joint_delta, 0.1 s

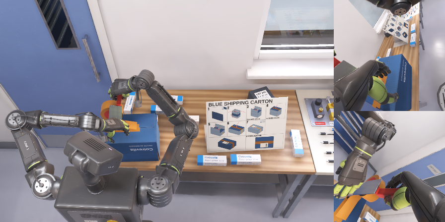R joints 81 19 -38 93 88 -87 -29, 483 3 1253, 31 22 -93, -6 97 22, 17, tips 13 31 124, 22 63 125, 5 63 125, -13 58 121, -28 60 109. L joints 108 37 -94 129 78 -59 48, 366 12 1098, 1 0 -100, -63 78 -1, 60, tips 15 -10 124, 21 -84 125, 4 -84 125, -12 -85 122, -28 -87 109. Torso joints 470. Base. Camera -431 -355 2331, 61 10 -79, 7 -100 -7

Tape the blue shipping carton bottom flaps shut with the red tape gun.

R499502503502501502500485t503521493i499491497m500491497r500500500l500500500 L500500500501499500501501i500500500m501499501r500500500l500500500 B500500500
